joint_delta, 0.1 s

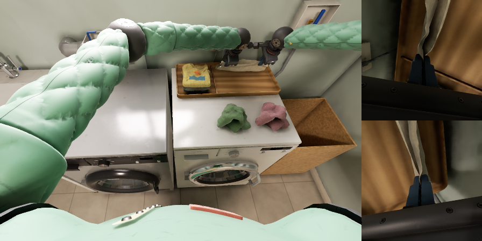R joints 94 50 -122 82 -98 43 -54, 935 -449 97, 37 2 -93, 93 5 37, 2. L joints 81 -5 -103 59 66 -68 -14, 927 -258 97, 38 2 -93, -92 -5 -38, 3. Torso joints 824. Base. Head 0 56. Camera 139 -7 720, 55 0 -83, 0 -100 0

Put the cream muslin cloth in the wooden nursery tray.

R482497498496467468525498 L489496483494476522518497 T503
